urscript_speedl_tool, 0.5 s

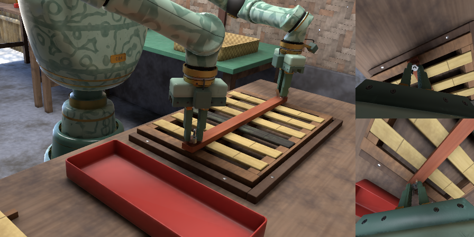R 57 327 670, 0 100 0, 98 1 21, 16. L 347 327 1014, -1 100 1, 19 1 -98, 16. Base. Camera 392, 3 40 92, 100 -7 0

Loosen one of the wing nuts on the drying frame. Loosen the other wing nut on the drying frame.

speedl(in_tool([0.001, 0.000, -0.001, 0.00, 0.00, -1.57]), a=5) # right
rq_move(255) # right
speedl(in_tool([0.000, 0.001, 0.000, 0.00, 0.00, -1.57]), a=5) # left
rq_move(255) # left
set_base([0.000, 0.000, 0.000])
